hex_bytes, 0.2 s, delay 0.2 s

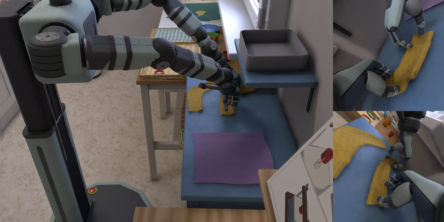R 208 729 1093, 1 100 -1, 51 0 86, 31, tips 12 17 104, 17 61 105, 3 61 105, -11 62 102. L 234 732 1216, 3 100 -1, -89 3 46, 32, tips 12 -17 104, 18 -61 106, 4 -61 106, -11 -62 102. Base. Camera 1537, -3 56 83, 100 6 0

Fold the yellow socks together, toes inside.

8087FF82D8008008009C28008008008008008008008008008008008008037FA8288008008009B4800800800800800800800800800800800800800800800
